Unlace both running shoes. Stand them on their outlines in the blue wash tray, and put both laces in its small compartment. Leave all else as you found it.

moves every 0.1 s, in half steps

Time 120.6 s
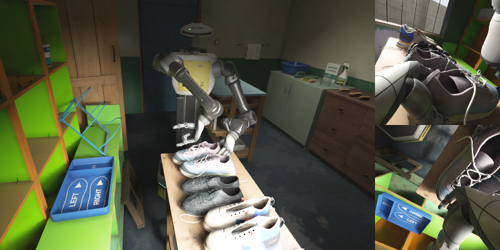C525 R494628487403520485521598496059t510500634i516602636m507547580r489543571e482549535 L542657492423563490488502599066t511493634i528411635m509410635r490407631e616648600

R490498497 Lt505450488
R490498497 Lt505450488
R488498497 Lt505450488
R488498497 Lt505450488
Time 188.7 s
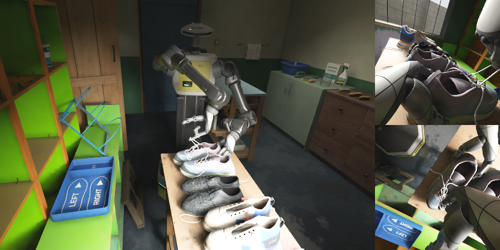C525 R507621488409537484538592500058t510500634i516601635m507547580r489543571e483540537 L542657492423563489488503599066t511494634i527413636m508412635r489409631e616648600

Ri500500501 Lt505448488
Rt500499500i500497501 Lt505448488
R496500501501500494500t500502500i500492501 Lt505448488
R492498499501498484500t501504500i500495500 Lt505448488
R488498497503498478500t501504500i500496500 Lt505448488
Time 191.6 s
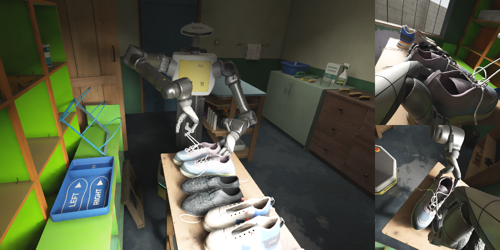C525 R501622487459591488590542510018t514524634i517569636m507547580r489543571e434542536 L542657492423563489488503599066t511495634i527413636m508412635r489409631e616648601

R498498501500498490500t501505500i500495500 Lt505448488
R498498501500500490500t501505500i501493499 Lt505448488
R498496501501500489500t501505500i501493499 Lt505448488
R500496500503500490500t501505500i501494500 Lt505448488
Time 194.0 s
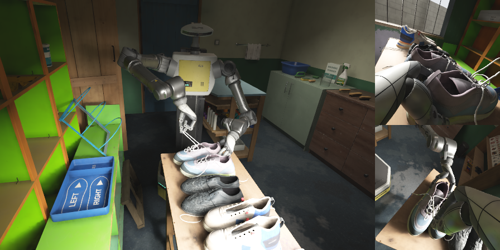C525 R500620487472595489595529512000t518547634i518556636m507547576r489543568e426545538 L542657492423563489488503599066t511495634i527413636m508412635r489409631e616648600

R464456505503500490500t505541475m500500497r500500497 Lt505448488
R463452508503500488500t505540476m500500497r500501497 Lt505448488
R467450516503498488500t505540476m500500497r500501497 Lt505448488
R471448528505496486500t505540476m500500497r500501497 Lt505448488
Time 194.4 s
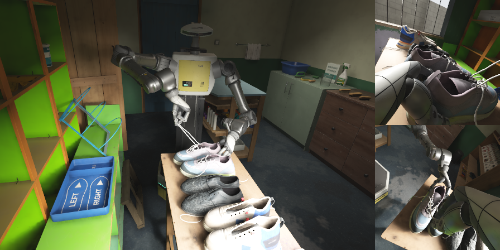C525 R493610489480597490597521513000t518547634i518556636m507547572r489544564e416542543 L542657492423563489488503599066t511494634i527413636m508412635r489409631e616648601

R478448540505494486500t505540476m500500497r500501497 Lt505448488
R485450549505494486500t505540476m500500497 Lt505448488
R493452556503494488500t505540476m500501497r500501498 Lt505448488
R498456562503494488500t505540476r500502499 Lt505448488
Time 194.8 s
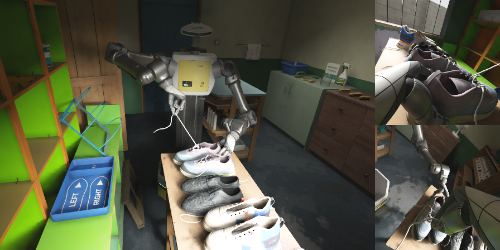C525 R490600499490599491598511518000t518547634i518556636m507548569r489545561e406540549 L542657492423563489488503599066t511494634i527413636m508412635r489409631e616648601

R502462564503492488500t505540476 Lt505448488
R505466565505492486500t505540476 Lt505448488
R507468568506494488500t505540476 Lt505448488
R510472568504494489500t505540476 Lt505448488
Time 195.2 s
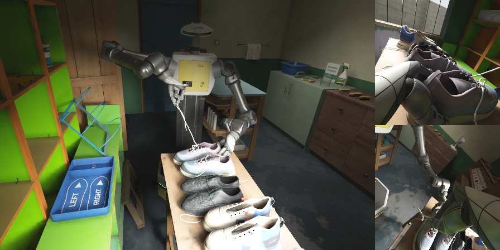C525 R491592512500600492597502522000t518547634i518556636m507548568r489547560e398538556 L542657492423563489488503599066t511495634i527413636m508412635r489409631e616648600

R513478569505494491500t505540476 Lt505448488
R516482569504494492500t505540476e480492520 Lt505448488
R518486572504494492500t505540476e482494519 Lt505448488
R521490572504496492500t505540476e485496517 Lt505448488
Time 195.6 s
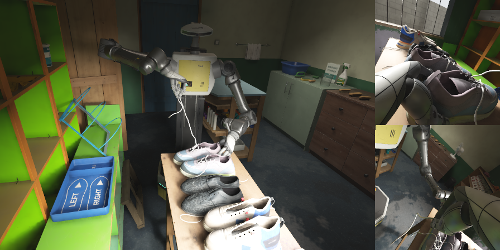C525 R494588527506600494596496526000t518547634i518556636m507548568r489547560e393537561 L542657492423563489488503599066t511494634i527413636m508412635r489409631e616648600

R523496571504496492500t505540476 Lt505448488
R523502568504496492500t505540476 Lt505448488
R524508567504494489500t505540476 Lt505448488
R525514564504494489500t505540476 Lt505448488
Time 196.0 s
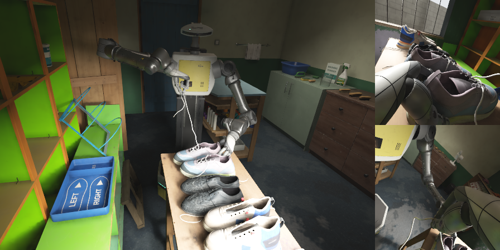C525 R499588541512599496595490529000t518547634i518556636m507548568r489547560e391537563 L542657492423563489488503599066t511494634i527413636m508412635r489409631e616648600

R525520562504496489500t505540476 Lt505448488
R527526558503498490500t505540476 Lt505448488
R527530555504498492500t505540476 Lt505448488
R527532555504496492500t505540476 Lt505448488
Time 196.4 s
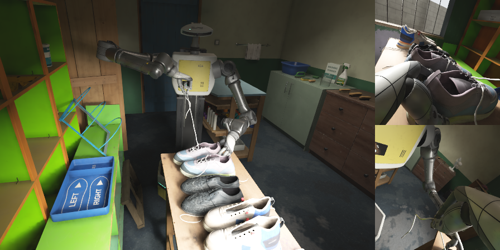C525 R504594554518598498594483531000t518547634i518556636m507548568r489547560e390540563 L542657492423563489488503599066t511494634i527413636m508412635r489409631e616648600

R527534555504496489500t505540476 Lt505448488
R525530552503498490500t505540476 Lt505448488
R520524542502498493500t505540476 Lt505448488
R515514529502498496500t505540476 Lt505448488
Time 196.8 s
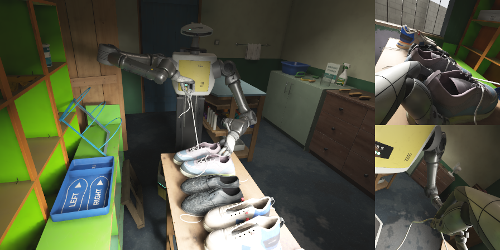C525 R509600564524597500592477532000t518547634i518556636m507548568r489547560e392544560 L542657492423563489488503599066t511495634i527413636m508412635r489409631e616648600

R507506515t505540476 Lt505448488
Rt505540476 Lt505447488
Rt505540476 Lt505447488
Rt505540476 Lt505447488
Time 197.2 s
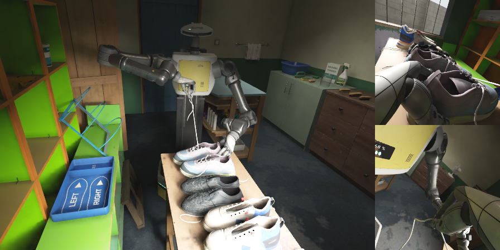C525 R510601565525597501591476533000t518547634i518556636m507548568r489547560e392545559 L542657492423563490489503599066t511495634i527413636m508412635r489409631e616648600

Rt505540476 Lt505447488
Rt505540476 Lt505447488
Rt505540476 Lt505447488
Rt505540476 Lt505447488
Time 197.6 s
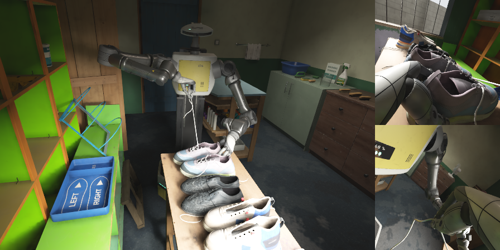C525 R510601565525597501591476533000t518547634i518556636m507548568r489547560e392545559 L542657492423563490489503599066t511495634i527413636m508412635r489409631e616648600

R500506500t504535480i508462478m500500501r500499501 Lt505447488
R500522497500500497500t499508495i502489495m500499505r500498504 Lt505447488
R502538493502498496500t494470502i499526502m500501508r500497508 Lt505447488
R503546490t493460501i497540501m500499510r500497510 Lt505448488
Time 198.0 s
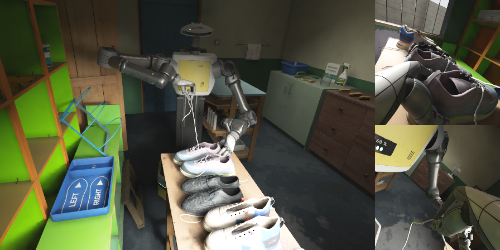C525 R511605565527596502591474533000t517543634i518557635m507548572r489545564e392549558 L542657492423563490489503599066t511494634i527413636m508412635r489409631e616648600

R504550489500498497500t492453499i498542500m500499508 Lt505448488
R504550489500500497500t496473497i500527497 Lt505447488
R504550489502500496500t498489498 Lt505447488
R503548488502500496500i500504500 Lt505447488
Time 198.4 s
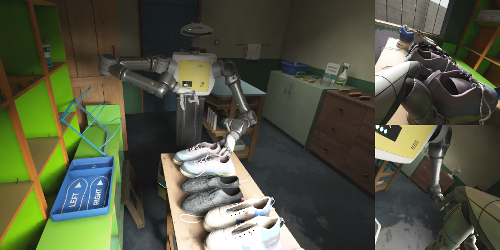C525 R511616563529596503590472533058t510500633i517601635m507547580r489543571e392558556 L542657492423563490489503599066t511495634i527413636m508412635r489409631e616648600

R501544482 Lt505448488
R496536472500502497500t500501500 Lt505447488
R492522463500504497500 Lt505447488
R488504459499506498500 Lt505447488
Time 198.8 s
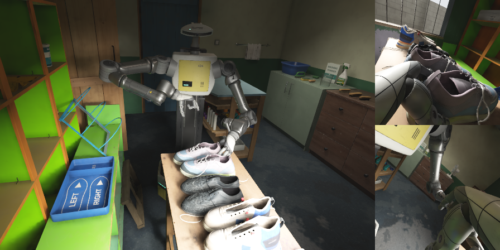C525 R511623557531595504590469532058t510500634i516602636m507547580r489543571e392566557 L542657492423563490489502599066t511495634i527413636m508412635r489409631e616648600

R486490455499508498500 Lt505447488
R486482455500508500500 Lt505447488
R484482454498508501500 Lt505447488
R485482451498508501500 Lt505447488
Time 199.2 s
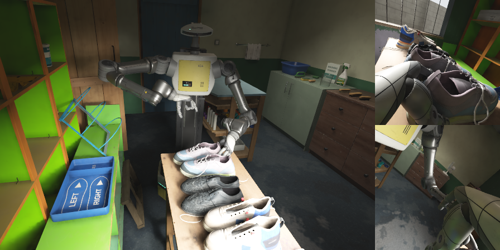C525 R508621548532595502591469527058t510500634i516601636m507547580r489543571e389565559 L542657492423563490489503599066t511495634i527413636m508412635r489409631e616648600

R486484443500508503500 Lt505447488
R485484425499512506500 Lt505448488
R487482409499514508500 Lt505448488
R489482402497516510500 Lt505447488
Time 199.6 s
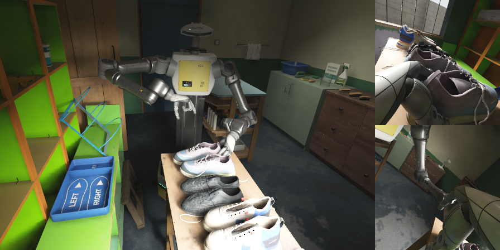C525 R504617532528596499594472520058t510500634i516601636m507547580r489543571e390562558 L542657492423563490489503599066t511495634i527413636m508412635r489409631e616648600

R493486399499516511500 Lt505447488
R493490397499518511500 Lt505447488
R494496395497518512500 Lt505448488
R496504397497518515500 Lt505447488
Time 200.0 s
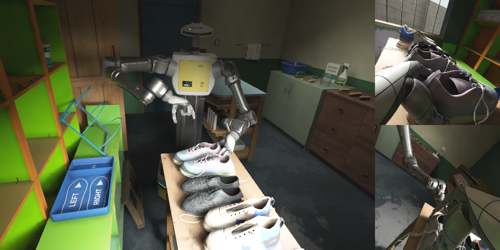C525 R502615511521598496598480509058t510500634i516601636m507547580r489543571e397559552 L542657492423563490489502599066t511495634i527413636m508412635r489409631e616648600

R498514403497516515500 Lt505447488
R500528412497514512500 Lt505447488
R499544430496510508500 Lt505447488
R499558453496506505500 Lt505447488
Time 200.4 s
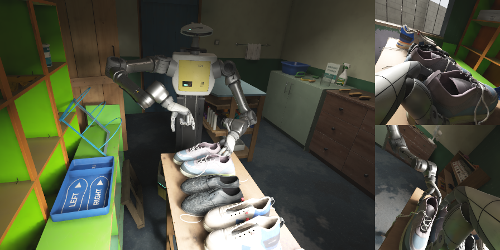C525 R501621492512599494599488500058t510500634i516601636m507547580r489543571e406559546 L542657492423563490489502599066t511495634i527413636m508412635r489409631e616648600

R499566476 Lt505447488
R499570493498502501500 Lt505447488
R501566502 Lt505447488
R501556504 Lt505447488
